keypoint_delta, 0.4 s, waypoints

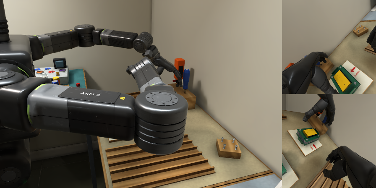R 86 412 720, 2 100 1, 80 -2 60, 28, tips 15 26 124, 21 67 126, 4 70 125, -12 73 122, -28 75 109. L 118 380 912, 2 100 -1, -100 2 -1, 96, tips 15 21 119, 21 -113 120, 3 -99 125, -13 -114 118, -28 -111 97. Base. Camera 529, 0 42 91, 100 0 0

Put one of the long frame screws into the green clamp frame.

R599500454513500504483501495t501508499i500492499m500493500r500491500l501490500 L499500500502502501502499499t500500500m500500500r500500500l499499499 B500500500
